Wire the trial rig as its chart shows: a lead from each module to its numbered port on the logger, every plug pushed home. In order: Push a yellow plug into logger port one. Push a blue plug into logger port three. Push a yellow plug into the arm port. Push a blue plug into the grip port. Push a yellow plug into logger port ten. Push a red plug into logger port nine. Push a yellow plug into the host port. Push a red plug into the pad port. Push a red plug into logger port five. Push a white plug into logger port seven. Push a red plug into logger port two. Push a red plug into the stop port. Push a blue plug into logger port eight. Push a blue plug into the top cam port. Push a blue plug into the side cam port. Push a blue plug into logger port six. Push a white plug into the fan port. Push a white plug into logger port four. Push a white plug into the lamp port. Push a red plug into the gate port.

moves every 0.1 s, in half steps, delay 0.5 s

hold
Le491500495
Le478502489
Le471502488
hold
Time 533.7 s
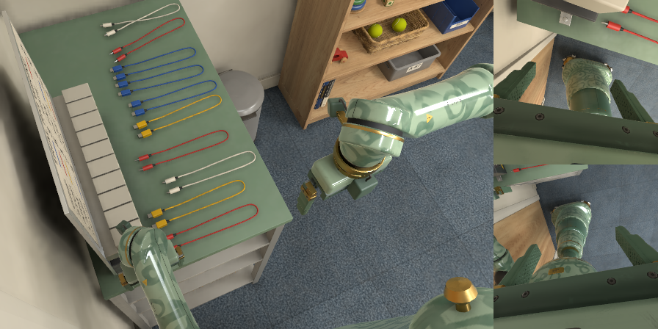C563 R550675322500600499589500546110e616633347 L467767310501600500589499546110e499717244

R501498498
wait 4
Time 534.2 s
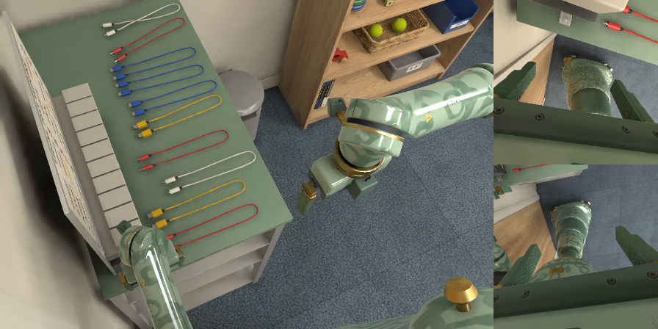C563 R549675322500600499589500546110e616633347 L467767310500600500589500546110e495718243

B500499501
L501498498 B500498503
B499496505
B498493508
B498490510
B498488513
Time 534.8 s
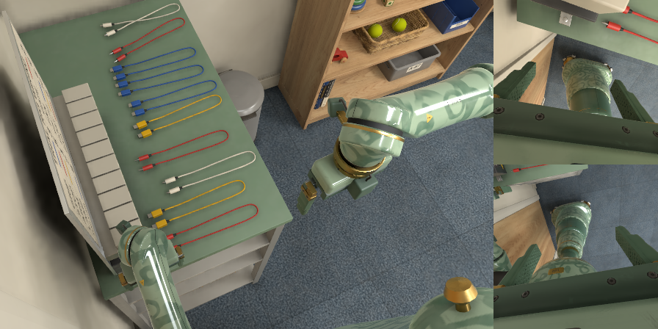C563 R550675322500600499589500546110e616633347 L467767310501600500589499546110e495718243

B498487516
B497484518
B497482520
B497480523
B496478526
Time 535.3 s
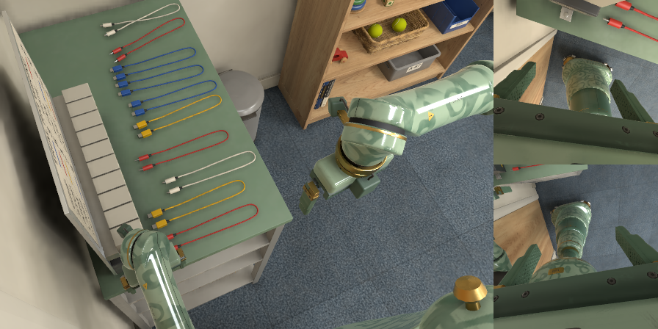C563 R551675323500600499587500549110e616633350 L469767308501600500587499549110e499718242

R500500500 B496475528
B496473530
B496471532
B495470534
B495468537
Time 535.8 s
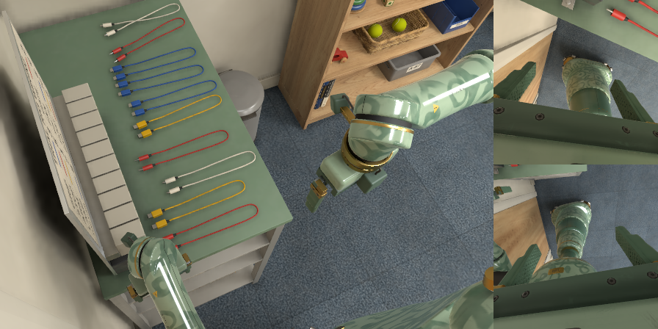C563 R553675325500600499583500556110e617633357 L473767304501600500583499556110e508718240

B495466539
B494464541
B494462542
B494460544
B494459546
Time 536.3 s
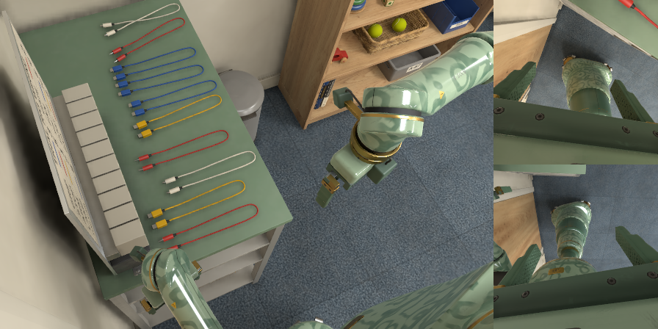C563 R557675329500600499576500565110e616633369 L480767298501600500576499565110e523718239

B494458548
B494456550
B494455551
B494454552
B493453553
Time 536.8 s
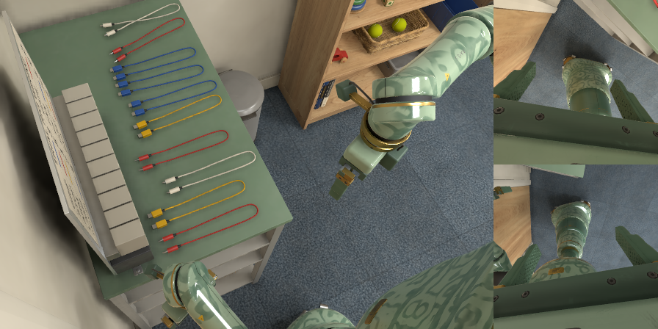C563 R562675335500600499564500576110e614633383 L491767292500600500565499576110e542718241

B493451555
B493450556
B493449557
B493449558
B493448559
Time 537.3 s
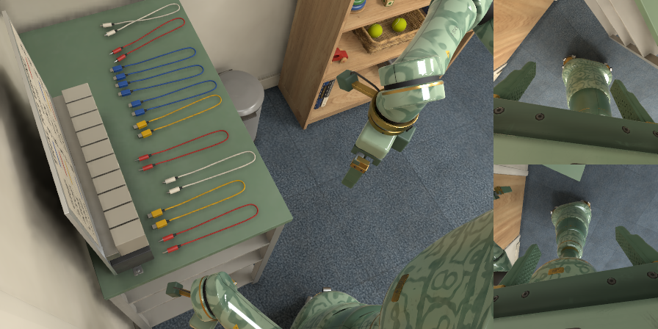C563 R566675342501600499549500587110e607633399 L504767287500600501549499587110e563718246

B493447560
B493447560
B493446561
B493446561
B493446561
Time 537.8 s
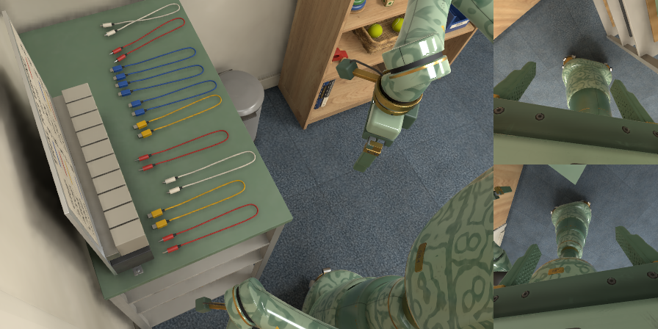C563 R569675352501600499528500596110e597633416 L521767285500600501528499596110e586718257

B493446561
B493445562
B492445562
B492446561
B493446561
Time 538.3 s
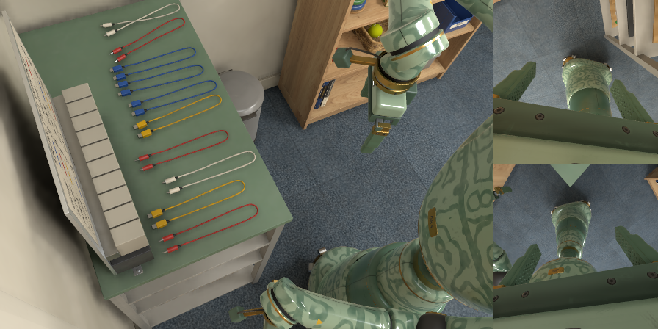C563 R569675361501600500508500600110e583633431 L536767285500600501508499600110e607718273

B493446560
B493447560
B493447560
B493448559
B493448558
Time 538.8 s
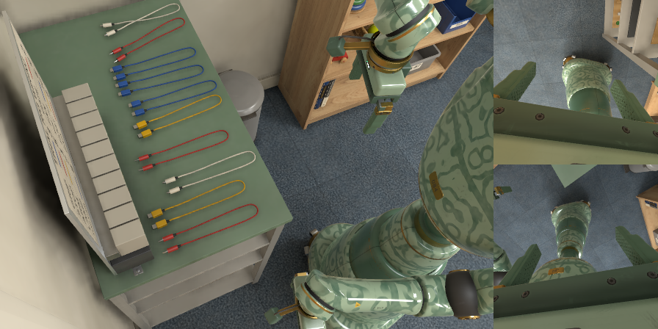C563 R568675372501600500485500599110e565633442 L552767290500600501486499599110e624718294

B493449557
B493450556
B493452555
B494453554
B494453553
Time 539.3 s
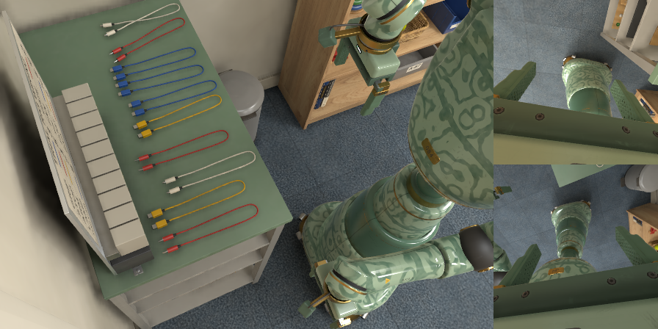C563 R564675381501600500464500593110e546633449 L566767298500600501465499594110e636718317

B494455551
B493456549
B494457547
B494459546
B494461545
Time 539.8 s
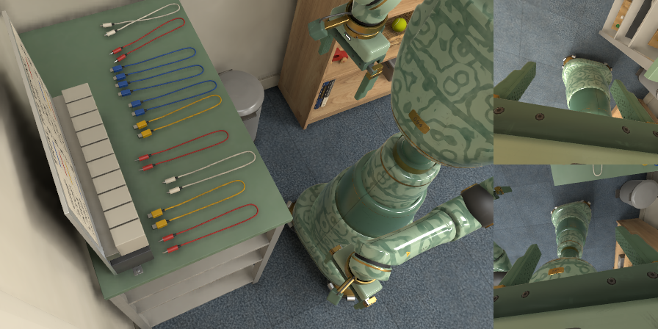C563 R559675388501600500446500584110e528633452 L578767307500600501447499585110e642718341

B494462543
B495464541
B495466538
B495468536
B495470535
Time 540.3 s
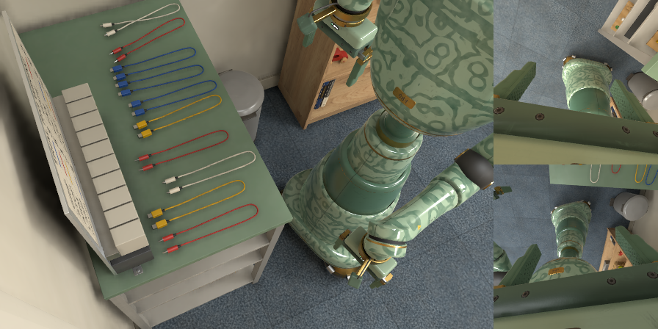C563 R553675394501600500433500574110e512633452 L586767318500600500433499574110e644718361

B495471533
B496473530
B496475528
B496478525
B497480523
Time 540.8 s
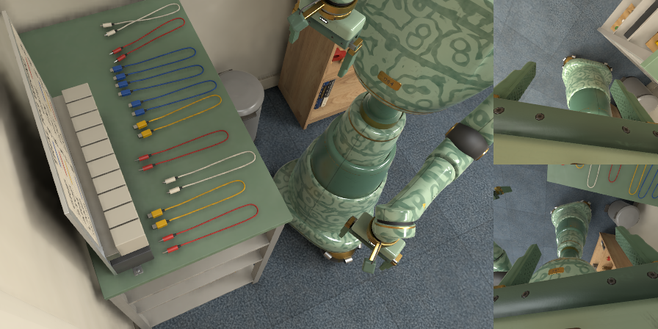C563 R548675398501600500423500564110e499633449 L591767327500600500423499564110e642718378

B497482521
B497484518
B498486515
B498488513
B498491511
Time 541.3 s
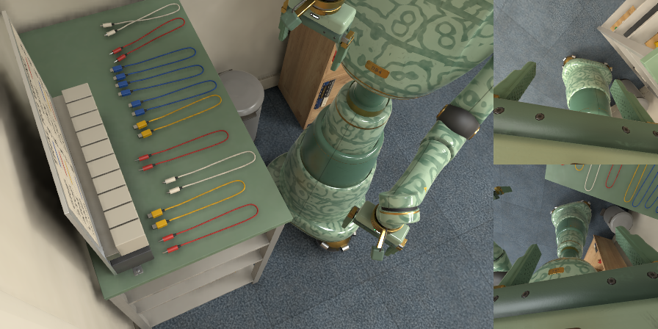C563 R544675400501600500417500556110e490633446 L594767334500600500417499556110e640718390

B499493508
B499495505
hold
hold
hold
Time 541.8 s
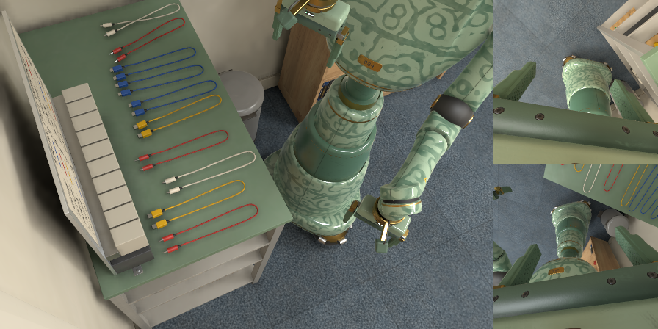C563 R541675401501600501414500551110e485633444 L595767338500600500414499551110e638718396

hold
hold
hold
hold
R503500500
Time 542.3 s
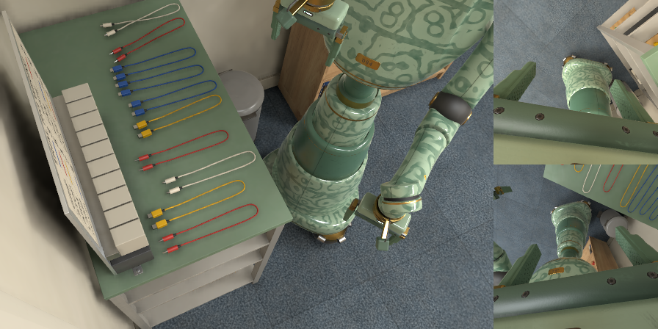C563 R541675401501600501414500550110e485633444 L595767338499600500414499551110e637718397

R506500500500502497500
R510502501501504493500
R517504501502508491500
R523506501502510488500e498508499
R528506501503512484500e497512500
R533504502504514480500e497518500
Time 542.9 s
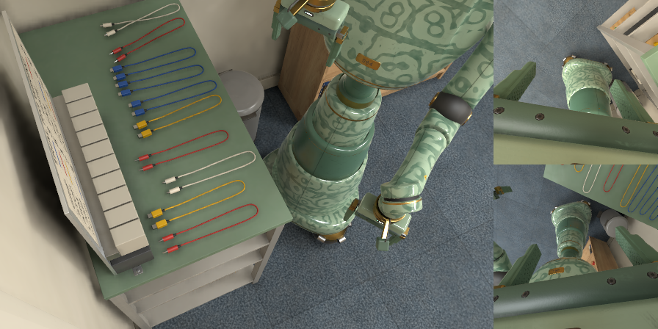C563 R542675401501600501414501551110e485633444 L595767338500600500414499551110e637718397

R538504501505516478500e501518496
R544504501508520475500e500522494 Le500500500
R551500502511524472500e500528494
R556496503512526468500e502530494
R560494504515528463500e498538499
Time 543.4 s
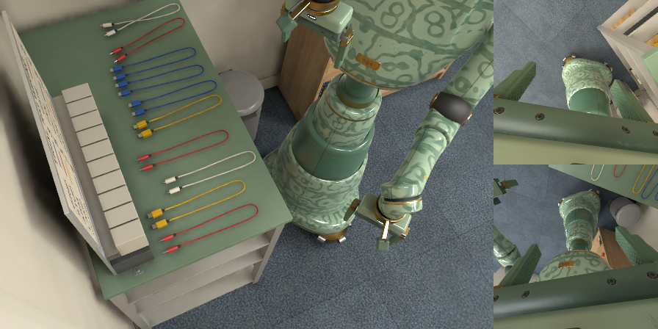C563 R548676401514599503420510559110e485636443 L595767338500600500414499551110e637718397

R563488503521532460500e503538497
R567480502526536457500e503542497 Le499502502
R568472500530538455500e501542498
R569466499537540453500e505550497
R565452495546542450500e506548500
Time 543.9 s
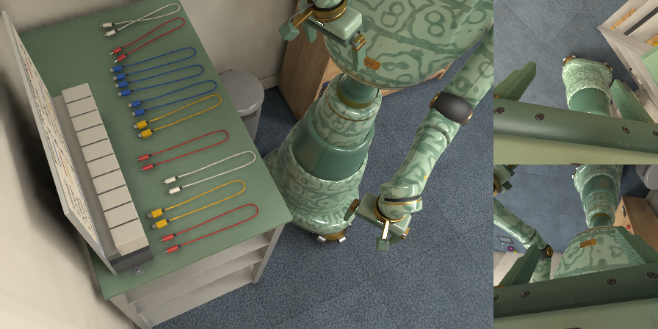C563 R561676402540591507439521576110e485643442 L595767338500600500414499551110e637717397

R560444491551544446500e506552505
R553436487559544443500e508558506
R544426479567542439500e509558508
R530420468576540439500e509556508
R514416459584538435500
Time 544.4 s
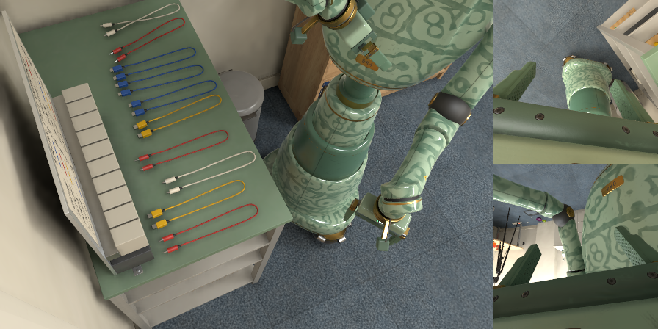C563 R578668401575565511477510597110e486654441 L595767338499600500414499551110e637718397

R497416451591534433500
R478420439598530428500
R460430427602524424500
R439444417607518418500
R422458413609512412500
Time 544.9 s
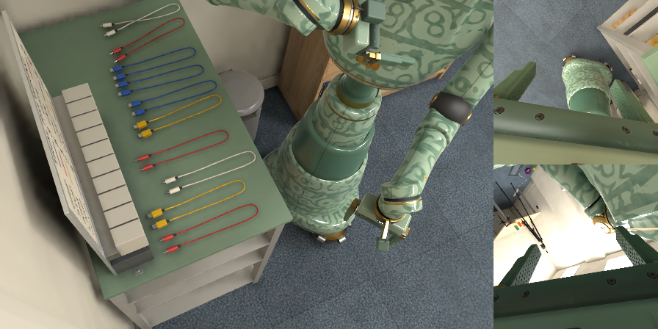C563 R588649395599513503504451587110e488668442 L595767338500600500414499551110e637718397

R408474411612504406500
R397490415612496399500
R397504423610486392500
R408516438603478391500
R425526449595472392500
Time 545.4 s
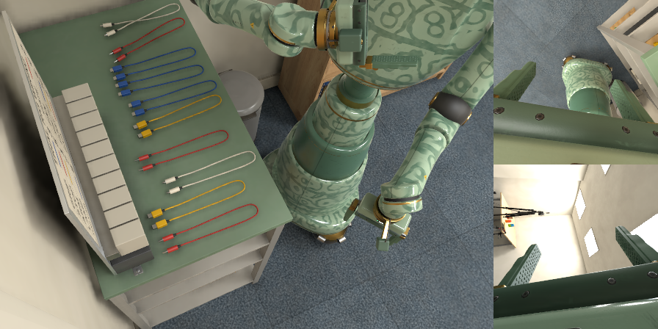C563 R576632375586459469461409514110e493683447 L595767338499600500414499551110e637718397

R440540459591468393500
R456554468589464395500
R474568478588462396500e520526517
R494576492588460396500e520526517
R512578505587460398500e520526517
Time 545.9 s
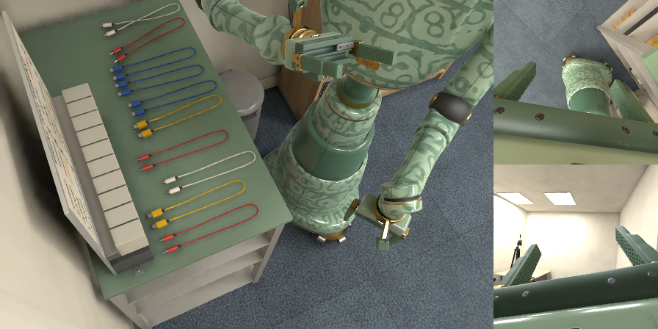C563 R551633357547447429416498446110e498695454 L595767338499600500414499551110e637718397

R528576519586458402500e520524517
R541570535585456409500e519520518
R554562551584454414500e516520519
R562550566583454418500e516518519
R564538579583452424500e516518519
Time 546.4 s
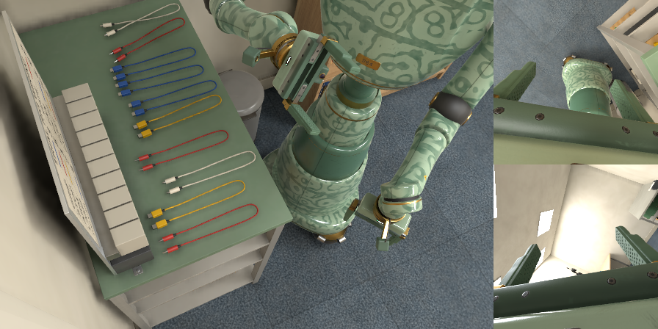C563 R546651352540477411484593468110e503702458 L595767338500600500414499551110e637718397

R564524591580450431500e517516517
R561512602577448437500e517516517
R553502611574446447500e517516517
R538506606564448465500e518514513
R511542562535468506500e523514498
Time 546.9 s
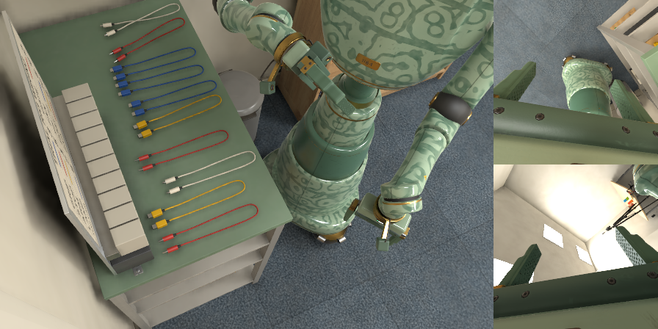C563 R560666366568501426551571549110e508707464 L595767338499600500414499551110e637718397

R470590483492498556500e524510478
R436614421465516588500e519502466
R410608405460520597500e514496462
R395596413465518596500e511496465
R385582428475516594500e510498467
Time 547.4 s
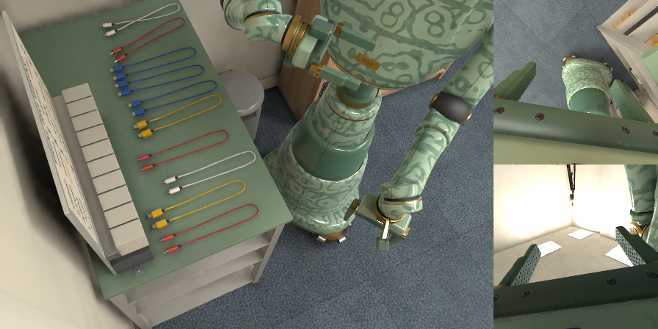C563 R570672391592508462537511592110e513712468 L595767338500600500414499551110e637718397

R380570443485512592500e512496468
R377556456493510589500e512494471
R378546470500508584500e512494471
R382534484508506577500e512496473
R387524493513506571500e512494473
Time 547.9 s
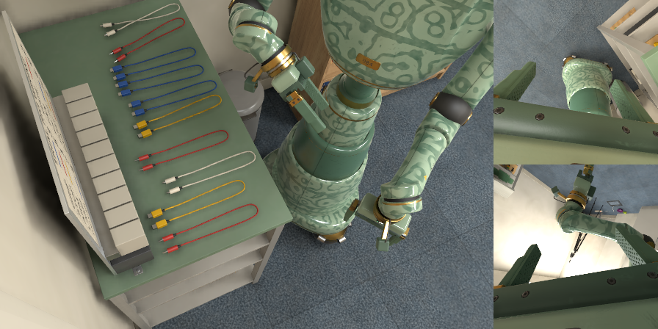C563 R548698370558556441518562576110e518712459 L595767338500600500414499551110e637718397

R394514504517506567500e511494475
R404508511519504561500e511496478
R413502515523504554500e510494479
R422496520524504546500e510494479
R432492524525504542500e510496482
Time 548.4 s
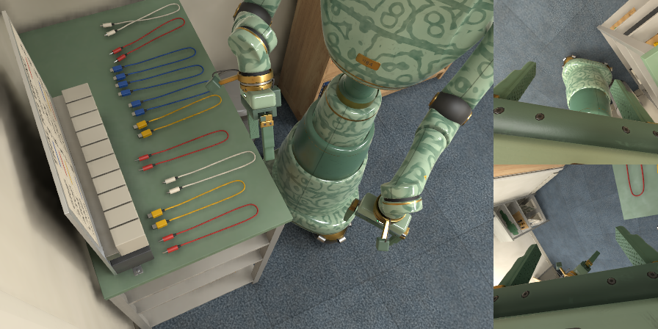C563 R517710363505580440477559577110e521711452 L595767338499600500414499551110e637718397

R442488525523504538500e507496485
R452486522521502531500e506496487
R461488522519502527500e506496490
R468488520516504521500e505496491
R476488516514502517500e504496493
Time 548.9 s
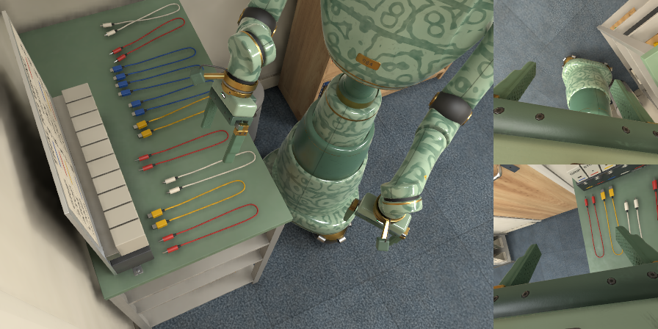C563 R496711367466584457459528587110e523710447 L595767338500600500414499551110e637718397

R484492513511502512500e504498493
R489494509508502509500e504500495
R493496505
hold
hold
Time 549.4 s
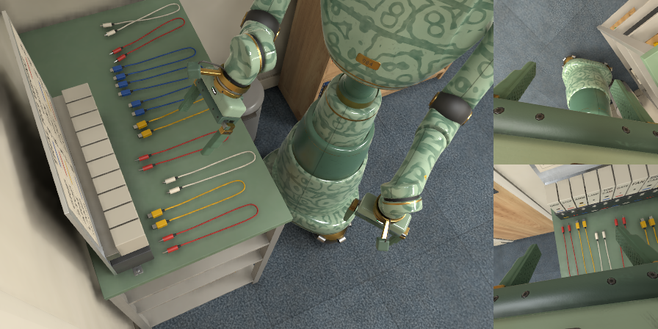C563 R486709372447580471458505590110e525709444 L595767338500600500414499551110e637718397

hold
R502502501 L500504500
R502512501e500512500 L500512500e500512500
R500524500e500526497 L502524501e500526500
R500536500e500538497 L502536501e499540502
R500544500e500544500 L500544500e501544498
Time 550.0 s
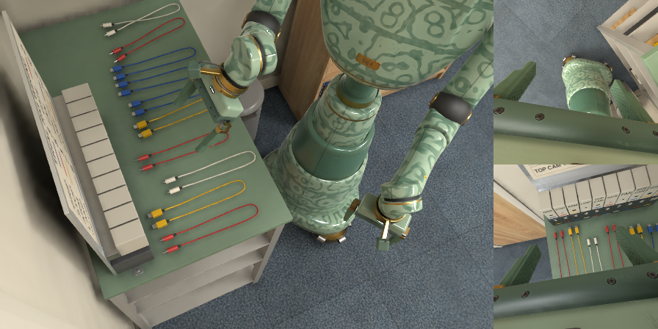C563 R484708373444579474458500591110e525709444 L595767338500600500414499551110e637718397

R500554500e499548504 L500554500e503546497
R500552500e497548503 L500552500e503546497
R502546501e500546500 L502546501e500546500
R502542501e501544498 L500540500e499544502
R502540501e501544496 L502540501e499544502
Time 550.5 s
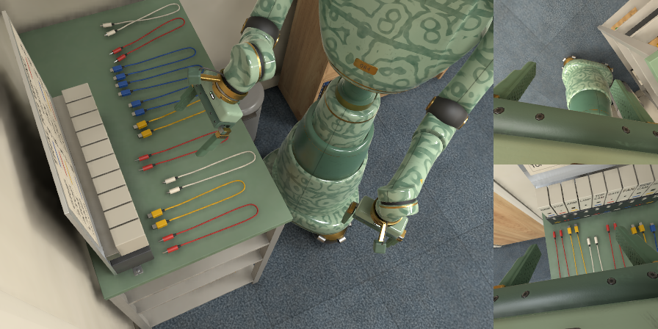C563 R484715373444579474458500591110e525716444 L595775338500600500414499551110e637725397

R500542500e501544496 L502540501e498544499
R500542500e500544497 L500542500e500544500
R500542500e501544496 L500540500e498544499
R500542500e501546496 L500542500e498544499
R502542501e501546496 L502542501e497546500
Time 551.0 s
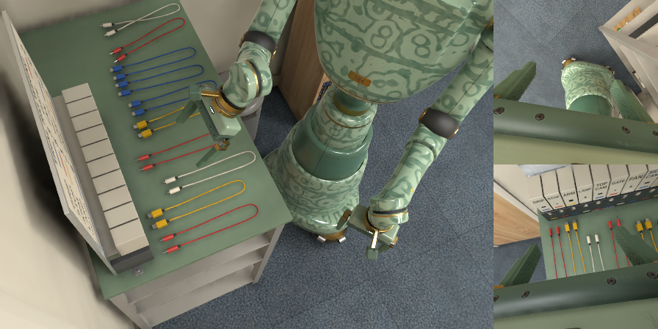C563 R484728373444579474458500591110e525728444 L595787338500600500414499551110e638737397

R502542501e501546496 L502542501e497546500
R500540500501500498500e500546494 L500540500e497546500
R499540502e501546493 L499542502e497546500
R499542502e501548496 L499544502e498546499
R500542500e503548497 L502542501e497546500
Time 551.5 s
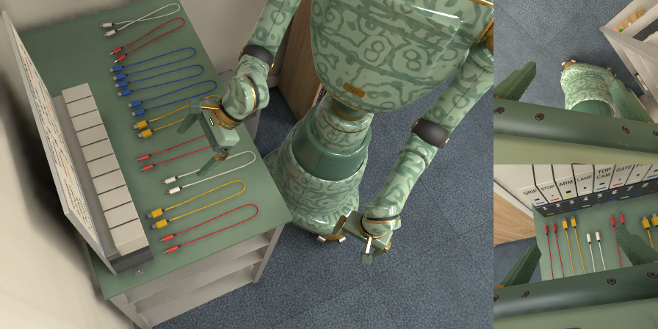C563 R484739373444579474458500591110e525740444 L595799338500600500414499551110e638749397

R502540501e501546496 L502540501e497546500
R502534501e504546493 L500534500e496546502
R500524500499500502500e505540488 L500524500e493542502
R500510500e503524490 L500512500e494524500
hold
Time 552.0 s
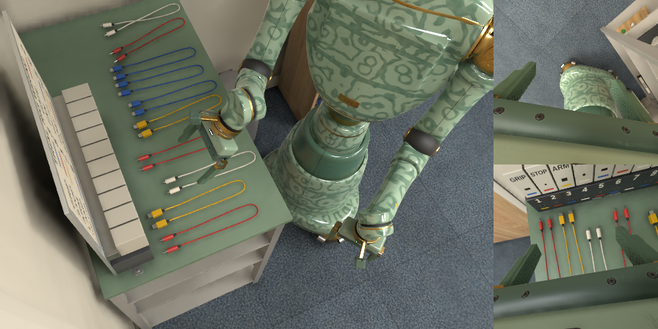C563 R484751373445579475458500591110e525753442 L595810338500600500414499551110e637761397

hold
hold
L500500500
hold
R498512490500500500486
